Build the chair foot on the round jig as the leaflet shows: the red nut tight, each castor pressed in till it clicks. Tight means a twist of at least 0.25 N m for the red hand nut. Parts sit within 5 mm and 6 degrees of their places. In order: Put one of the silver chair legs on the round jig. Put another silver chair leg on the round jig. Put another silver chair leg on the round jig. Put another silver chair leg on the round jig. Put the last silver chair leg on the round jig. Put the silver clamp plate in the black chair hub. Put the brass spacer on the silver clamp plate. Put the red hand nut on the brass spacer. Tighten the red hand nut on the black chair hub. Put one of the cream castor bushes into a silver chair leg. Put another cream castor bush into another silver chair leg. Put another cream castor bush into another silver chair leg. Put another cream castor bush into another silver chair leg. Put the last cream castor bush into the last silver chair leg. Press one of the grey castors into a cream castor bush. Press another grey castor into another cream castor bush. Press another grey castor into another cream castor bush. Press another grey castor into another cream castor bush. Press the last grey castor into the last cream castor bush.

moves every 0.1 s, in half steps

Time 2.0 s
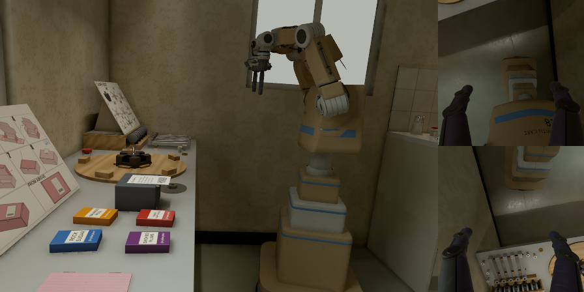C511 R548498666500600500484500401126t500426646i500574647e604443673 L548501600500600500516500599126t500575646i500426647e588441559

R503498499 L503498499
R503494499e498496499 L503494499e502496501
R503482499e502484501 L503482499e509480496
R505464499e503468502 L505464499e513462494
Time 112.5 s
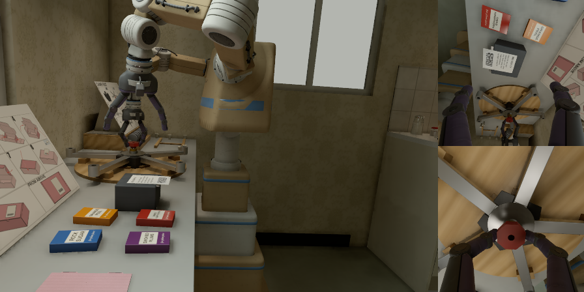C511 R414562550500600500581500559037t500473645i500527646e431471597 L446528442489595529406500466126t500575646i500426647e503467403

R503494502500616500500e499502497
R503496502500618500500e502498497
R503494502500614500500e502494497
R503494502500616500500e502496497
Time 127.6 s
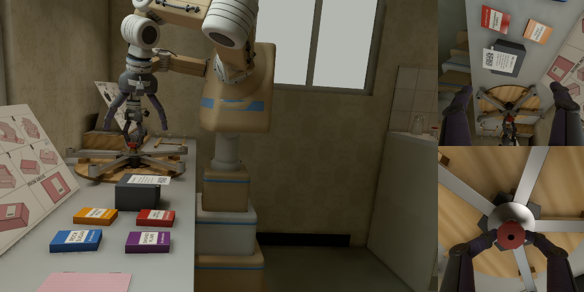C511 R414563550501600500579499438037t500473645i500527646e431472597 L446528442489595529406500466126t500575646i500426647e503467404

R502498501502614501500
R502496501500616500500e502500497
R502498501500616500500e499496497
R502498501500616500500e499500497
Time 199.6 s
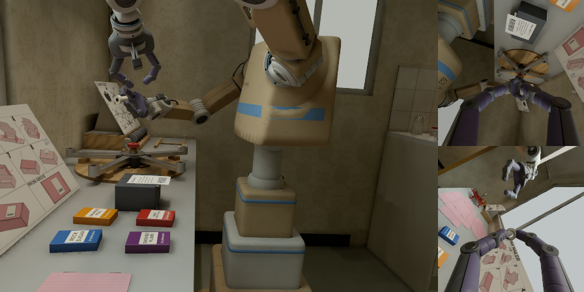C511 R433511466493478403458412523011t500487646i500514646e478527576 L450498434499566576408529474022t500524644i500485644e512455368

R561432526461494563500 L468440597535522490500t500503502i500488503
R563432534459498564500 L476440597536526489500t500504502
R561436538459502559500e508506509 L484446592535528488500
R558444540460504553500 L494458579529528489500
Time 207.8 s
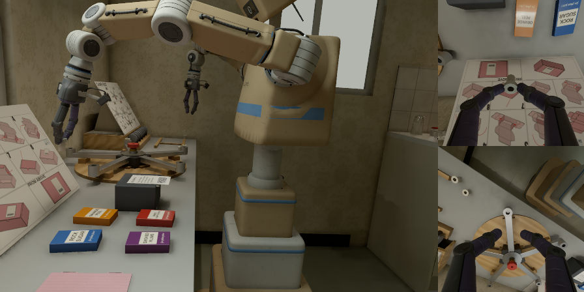C511 R467528591494600496556500417030t500477646i500523646e509454631 L402538433474597498508500400018t500517645i500482646e474464423

B500481500
B500468500
B500456500
B500446500
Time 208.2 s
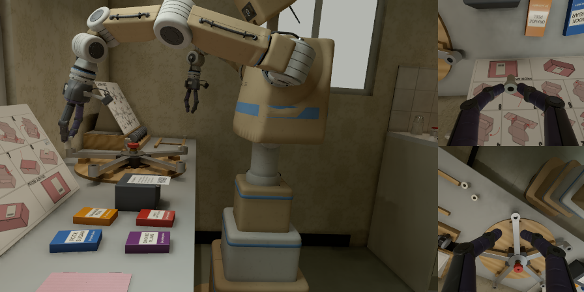C511 R466527603494600496556500417030t500477646i500523646e509454643 L401538445474597498508500400018t500517645i500482646e473464436

B500441500
B499439499
B499439499
B500443500
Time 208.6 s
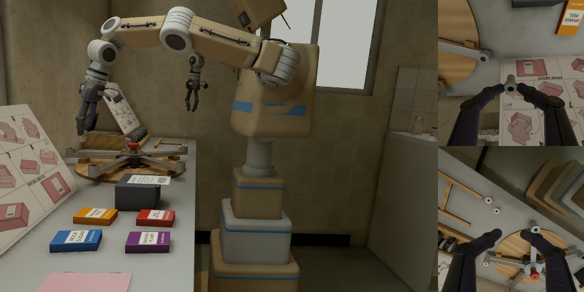C511 R465528628494600496556499417030t500477646i500523646e507454668 L399538470474597498507500400018t500517645i500482646e471464461

B500450500
B500461499
B500475499
B500487500
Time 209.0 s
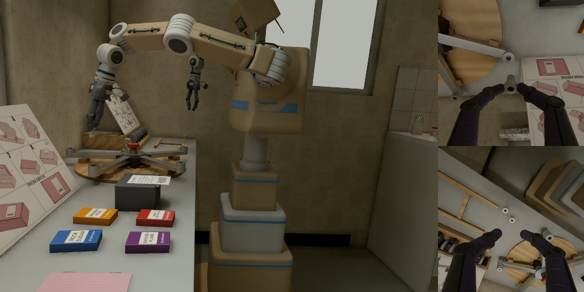C511 R464528646494600495556499417030t500477646i500523646e506454684 L398538488474597498507500400018t500517645i500482646e470464477

hold
hold
hold
hold
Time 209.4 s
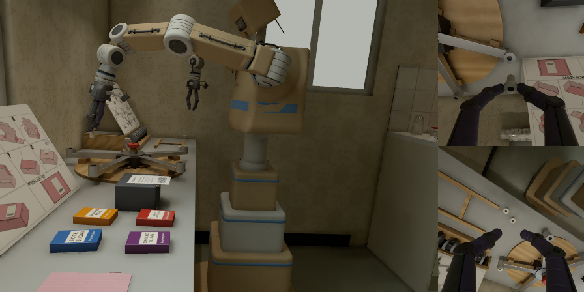C511 R464527646494600496556500417030t500477646i500523646e506454686 L398538488474597498507500400018t500517645i500482646e470464478

hold
hold
hold
hold
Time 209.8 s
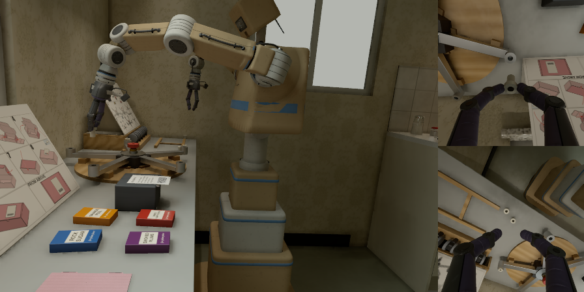C511 R464528646494600496556500417030t500477646i500523646e506454686 L398538488474597498507500400018t500517645i500482646e470464478

hold
hold
L505526499
L506554497503500499500
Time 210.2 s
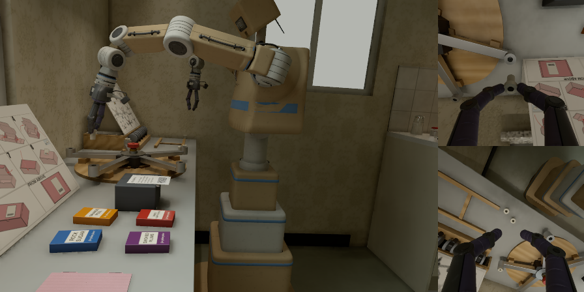C511 R464528646494600496556499417030t500477646i500523646e506454686 L398542488475597498507500400018t500517645i500482646e470465478

L505576496505500499500
L504584498
L505576499503500499500
L504552500
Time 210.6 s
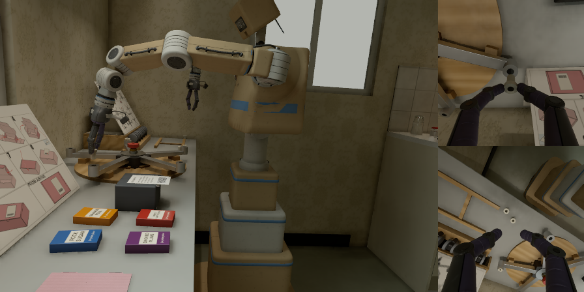C511 R464528646494600496556500417030t500477646i500523646e506454686 L398558488476597501508502400018t500517645i500482646e468475477

L505530499
hold
hold
L504496498502500501500
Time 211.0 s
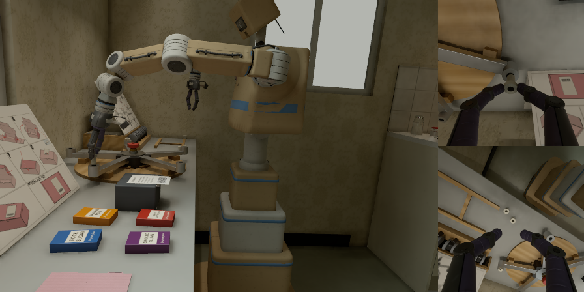C511 R464528646494600496556500417030t500477646i500523646e506454686 L398560488476597501507503400018t500517645i500482646e468478477

hold
L505498499
L505502499
L505508499
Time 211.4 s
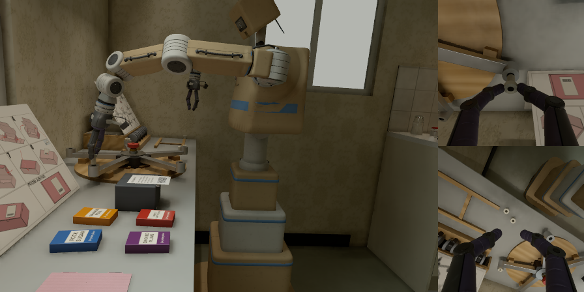C511 R464528646494600496556500417030t500477646i500523646e506454686 L398561488475597501507503400018t500517645i500482646e468478476

L504512500
L505512499
L505506499
hold
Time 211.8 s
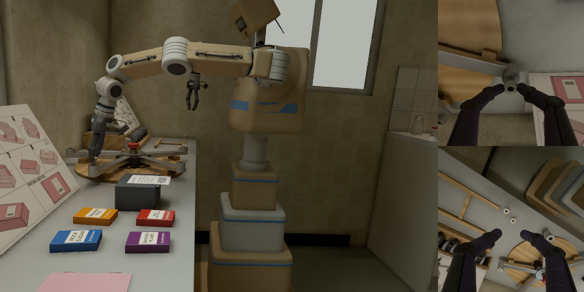C511 R464528646494600496556500417030t500477646i500523646e506454686 L398563488475597501507503400018t500517645i500482646e468479477

hold
L505514499
L504528498t500495499i500510497
L504522498t500498500i500503499
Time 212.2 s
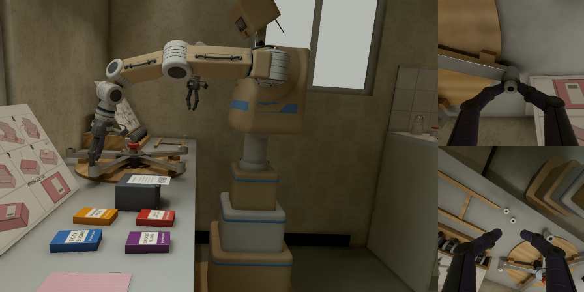C511 R464528646494600496556500417030t500477646i500523646e506454686 L398567488475597501507503400019t500518646i500483646e468482478

L505504499499500502500t500501500i500499500
L506502497t500502499i500496500
Lt500504499i500494500
Lt500507500i500492501
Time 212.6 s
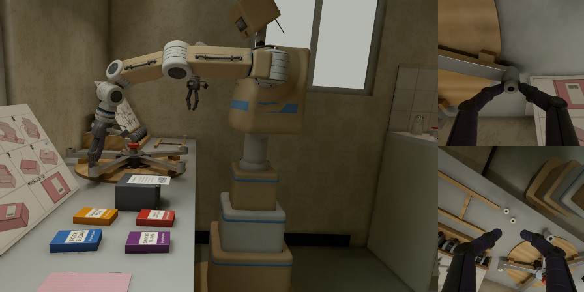C511 R464528646494600496556500417030t500477646i500523646e506454685 L398567488475597501507503400025t500522645i500480645e468482477

Li500491502
Lt500503500i500495501
Lt500501500i500499500
Li500501500
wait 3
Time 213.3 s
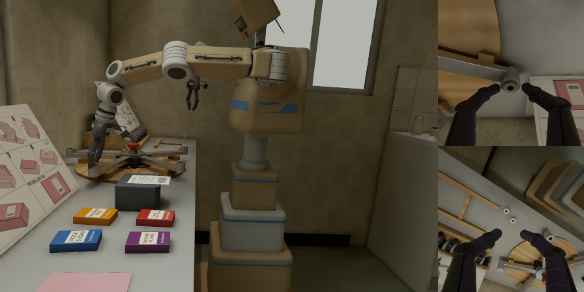C511 R464528646494600496556500417030t500477646i500523646e506454686 L398568488475597501507503400035t500526646i500475646e468482477

hold
L503496499
hold
hold
hold
